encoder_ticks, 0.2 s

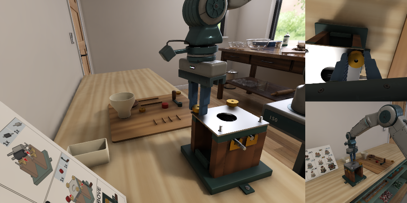R joints -12 29 -11 87 6 65 170, 608 38 157, 0 0 -100, 17 -99 0, 27. Torso joints 491. Base. Camera 824 374 342, -25 -89 -39, -95 30 -6
1916,2379,1925,3033,2111,2785,3981,27,491,0,0,2048

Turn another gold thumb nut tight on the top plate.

1925,2377,1937,3034,2104,2785,3928,0,491,0,0,2048
